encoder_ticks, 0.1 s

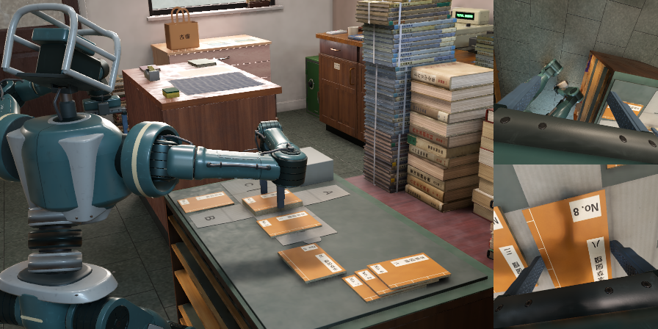R joints 69 66 -71 100 -98 92 -102, 448 -364 38, -1 0 -100, 72 69 0, 110. L joints 108 44 -82 115 111 -102 -63, 370 154 225, 0 0 -100, 67 -74 0, 110. Torso joints 251. Base. Camera -1055 -912 726, 87 36 -34, 37 -93 -5
2832,2803,1246,3182,935,3091,887,110,3280,2547,1110,3359,3312,884,1328,110,251,0,0,2048

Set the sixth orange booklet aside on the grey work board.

2842,2808,1253,3185,942,3106,891,110,3281,2547,1110,3360,3312,884,1328,110,251,0,0,2048
